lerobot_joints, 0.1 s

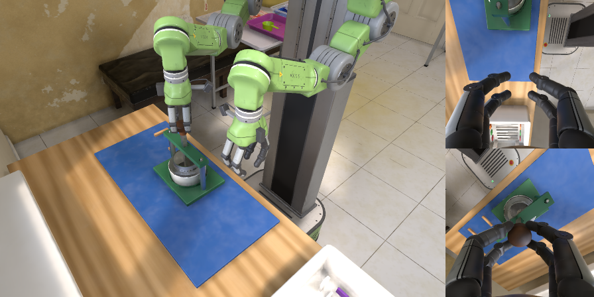R joints -26 -13 74 53 117 151 89, 459 -16 226, 0 0 -100, 60 80 0, 18, tips 19 -17 145, 18 17 145, -18 18 145, -18 -18 146. L joints 1 -37 83 68 63 -151 62, 419 201 214, 0 0 -100, -100 1 0, 30, tips 19 23 147, 18 -23 147, -18 -23 147, -18 23 146. Torso joints 796. Base. Camera 814 587 770, -47 -57 -68, -77 64 0
{"right_j1.pos": -25.5, "right_j2.pos": -13.3, "right_j3.pos": 74.0, "right_j4.pos": 53.2, "right_j5.pos": 117.1, "right_j6.pos": 151.3, "right_j7.pos": 89.3, "right_grip.pos": 14, "right_thumb_x.pos": 19.0, "right_thumb_y.pos": -17.0, "right_thumb_z.pos": 145.2, "right_index_x.pos": 18.4, "right_index_y.pos": 17.1, "right_index_z.pos": 145.0, "right_middle_x.pos": -18.4, "right_middle_y.pos": 18.0, "right_middle_z.pos": 145.4, "right_ring_x.pos": -18.4, "right_ring_y.pos": -18.4, "right_ring_z.pos": 145.5, "left_j1.pos": 0.6, "left_j2.pos": -37.0, "left_j3.pos": 82.5, "left_j4.pos": 68.5, "left_j5.pos": 63.1, "left_j6.pos": -151.3, "left_j7.pos": 62.0, "left_grip.pos": 24, "left_thumb_x.pos": 18.5, "left_thumb_y.pos": 23.0, "left_thumb_z.pos": 146.5, "left_index_x.pos": 18.4, "left_index_y.pos": -23.1, "left_index_z.pos": 146.6, "left_middle_x.pos": -18.4, "left_middle_y.pos": -22.7, "left_middle_z.pos": 146.8, "left_ring_x.pos": -18.4, "left_ring_y.pos": 23.0, "left_ring_z.pos": 146.4, "t1.pos": 795.8, "forward.pos": 0.0, "left.pos": 0.0, "turn_left.pos": 0.0}

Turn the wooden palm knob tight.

{"right_j1.pos": -25.4, "right_j2.pos": -12.9, "right_j3.pos": 73.5, "right_j4.pos": 53.6, "right_j5.pos": 116.5, "right_j6.pos": 152.1, "right_j7.pos": 119.5, "right_grip.pos": 3, "right_thumb_x.pos": 18.6, "right_thumb_y.pos": -9.8, "right_thumb_z.pos": 142.6, "right_index_x.pos": 18.4, "right_index_y.pos": 6.7, "right_index_z.pos": 141.3, "right_middle_x.pos": -17.9, "right_middle_y.pos": 6.0, "right_middle_z.pos": 141.0, "right_ring_x.pos": -17.9, "right_ring_y.pos": -6.1, "right_ring_z.pos": 141.1, "left_j1.pos": 0.6, "left_j2.pos": -37.1, "left_j3.pos": 82.7, "left_j4.pos": 68.4, "left_j5.pos": 63.2, "left_j6.pos": -151.4, "left_j7.pos": 62.1, "left_grip.pos": 24, "left_thumb_x.pos": 18.5, "left_thumb_y.pos": 23.3, "left_thumb_z.pos": 146.5, "left_index_x.pos": 18.4, "left_index_y.pos": -23.5, "left_index_z.pos": 146.5, "left_middle_x.pos": -18.4, "left_middle_y.pos": -22.8, "left_middle_z.pos": 146.7, "left_ring_x.pos": -18.4, "left_ring_y.pos": 23.1, "left_ring_z.pos": 146.4, "t1.pos": 795.2, "forward.pos": 0.2, "left.pos": 0.0, "turn_left.pos": 0.0}
